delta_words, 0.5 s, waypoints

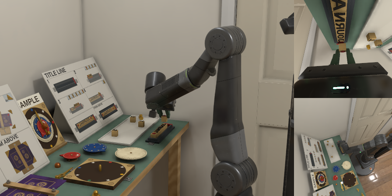R 72 516 1736, 19 73 66, -96 -1 28, 21. Base. Camera 584, 0 25 97, 100 0 0

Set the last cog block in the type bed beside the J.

R right 6 down 3 away 5 cw 4 close 21 B500500500
